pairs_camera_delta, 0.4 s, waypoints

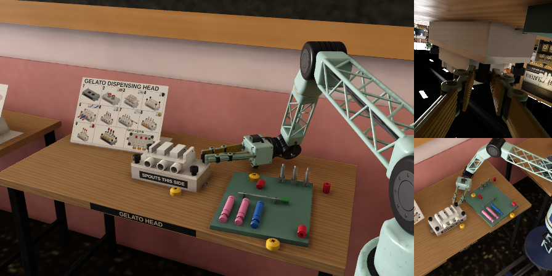R 9 69 1541, -95 11 -29, 31 39 -87, 30. Base. Camera 765, 2 -92 -40

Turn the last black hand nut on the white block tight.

position x=+3 y=-3 z=-1 rotation rx=+0.1 ry=+0.1 rz=-0.1 grip=+9 | base forward=+0 left=+0 turn_left=+0.0
